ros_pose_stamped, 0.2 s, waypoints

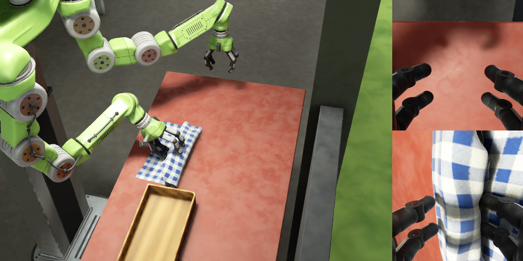R 399 103 822, 64 0 -77, -77 0 -64, 50, tips 18 -32 146, 18 33 146, -18 34 147, -18 -32 147. L 475 509 909, 0 0 -100, 100 0 0, 60, tips 18 38 147, 18 -38 147, -18 -37 147, -18 38 147. Base. Camera 885 -1092 2241, -22 66 -72, 96 27 -4
right_pose: {position: {x: 0.3991, y: 0.1026, z: 0.8220}, orientation: {x: -0.666, y: 0.663, z: -0.242, w: 0.241}}
right_gripper: {position: 0.0499}
right_thumb: {thumb_x: 0.0184, thumb_y: -0.0324, thumb_z: 0.1464}
right_index: {index_x: 0.0184, index_y: 0.0334, index_z: 0.1464}
right_middle: {middle_x: -0.0184, middle_y: 0.0336, middle_z: 0.1467}
right_ring: {ring_x: -0.0184, ring_y: -0.0319, ring_z: 0.1465}
left_pose: {position: {x: 0.4753, y: 0.5090, z: 0.9095}, orientation: {x: 0.706, y: 0.708, z: 0.000, w: 0.001}}
left_gripper: {position: 0.0598}
left_thumb: {thumb_x: 0.0183, thumb_y: 0.0379, thumb_z: 0.1467}
left_index: {index_x: 0.0184, index_y: -0.0379, index_z: 0.1466}
left_middle: {middle_x: -0.0184, middle_y: -0.0374, middle_z: 0.1466}
left_ring: {ring_x: -0.0184, ring_y: 0.0377, ring_z: 0.1466}
base: {forward: 0.0000, left: 0.0000, turn_left: 0.000}

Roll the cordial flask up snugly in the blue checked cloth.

right_pose: {position: {x: 0.4007, y: 0.1033, z: 0.8236}, orientation: {x: -0.679, y: 0.680, z: -0.197, w: 0.196}}
right_gripper: {position: 0.0559}
right_thumb: {thumb_x: 0.0184, thumb_y: -0.0372, thumb_z: 0.1464}
right_index: {index_x: 0.0184, index_y: 0.0376, index_z: 0.1464}
right_middle: {middle_x: -0.0184, middle_y: 0.0414, middle_z: 0.1463}
right_ring: {ring_x: -0.0184, ring_y: -0.0376, ring_z: 0.1465}
left_pose: {position: {x: 0.4751, y: 0.5087, z: 0.9098}, orientation: {x: 0.706, y: 0.708, z: 0.000, w: 0.001}}
left_gripper: {position: 0.0606}
left_thumb: {thumb_x: 0.0183, thumb_y: 0.0384, thumb_z: 0.1468}
left_index: {index_x: 0.0184, index_y: -0.0385, index_z: 0.1465}
left_middle: {middle_x: -0.0184, middle_y: -0.0378, middle_z: 0.1466}
base: {forward: -0.0001, left: 0.0000, turn_left: 0.000}
